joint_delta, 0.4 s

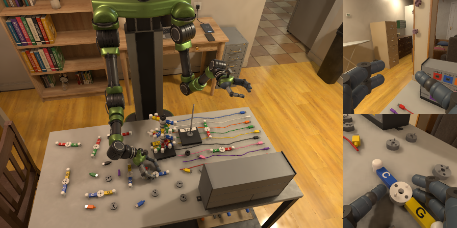R joints 2 35 60 59 -95 13, 755 -61 779, 62 60 -50, 76 -61 21, 37, tips 0 -28 146, 12 26 147, -12 26 147. L joints 28 9 141 35 -71 68, 571 436 1101, 82 58 -2, 57 -81 -14, 44, tips 0 31 145, 12 -30 147, -12 -30 147. Torso joints 460. Base. Camera 1358 -119 1837, -68 15 -72, 20 98 2

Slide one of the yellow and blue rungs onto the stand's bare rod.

R500499501495502500472t500519494i500485496m500485496 L500500500500499500501t500500500i500500500m500500500 B500500500
